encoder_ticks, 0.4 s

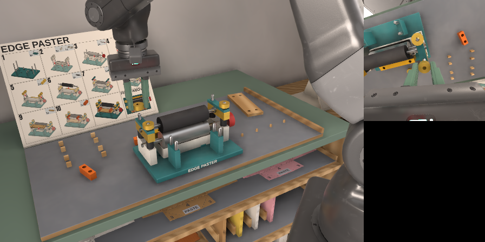R joints 2 38 83 0 59 -138, 569 -80 985, 0 0 -100, 69 73 0, 26. Torso joints 486. Base. Camera 122 483 1319, 44 -76 -48, -87 -49 -4
2067,2480,2989,2048,2721,473,26,486,0,0,2048

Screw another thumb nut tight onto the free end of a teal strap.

2067,2493,2997,2048,2699,474,0,486,0,0,2048
